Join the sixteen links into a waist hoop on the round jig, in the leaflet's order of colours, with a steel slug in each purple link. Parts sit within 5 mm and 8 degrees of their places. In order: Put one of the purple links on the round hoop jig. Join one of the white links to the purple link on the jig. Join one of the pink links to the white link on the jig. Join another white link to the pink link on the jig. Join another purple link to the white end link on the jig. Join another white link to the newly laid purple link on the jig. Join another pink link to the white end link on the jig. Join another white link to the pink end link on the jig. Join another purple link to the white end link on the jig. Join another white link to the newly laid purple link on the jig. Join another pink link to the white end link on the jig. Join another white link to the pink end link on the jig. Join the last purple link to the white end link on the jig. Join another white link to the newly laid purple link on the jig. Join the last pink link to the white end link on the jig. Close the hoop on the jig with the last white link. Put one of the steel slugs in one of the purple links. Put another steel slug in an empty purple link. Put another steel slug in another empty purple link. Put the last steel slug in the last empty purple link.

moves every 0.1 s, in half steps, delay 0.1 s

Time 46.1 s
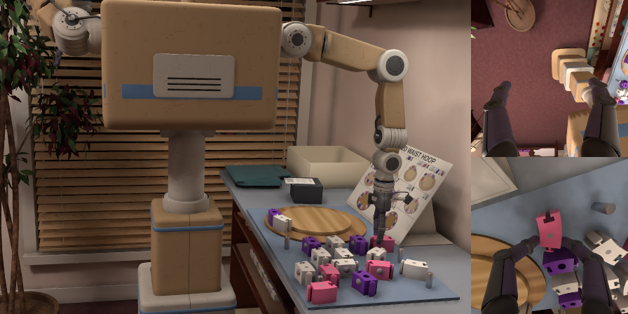C513 R615644606499600500487500401033t500476646i500525647e610518612 L388525637500600500598500521126t500575646i500426647e354454595

Rt500535482i500454472
R500494498
R498482498i500454472
R498464498
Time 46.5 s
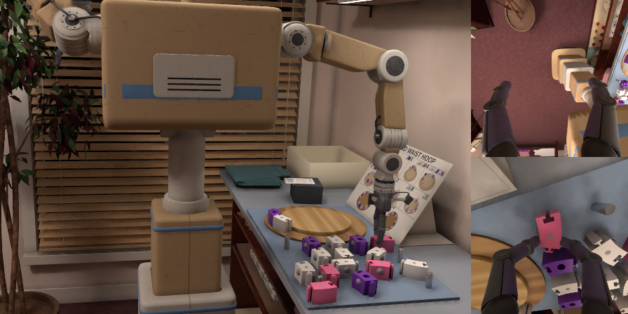C513 R615644606500600500487500401028t500478645i500523646e610518612 L388525637500600500598500521126t500575646i500426647e354454595

R498440498500502500500t500532484
R494424499
R473436508500506500500
R446460518500514500500
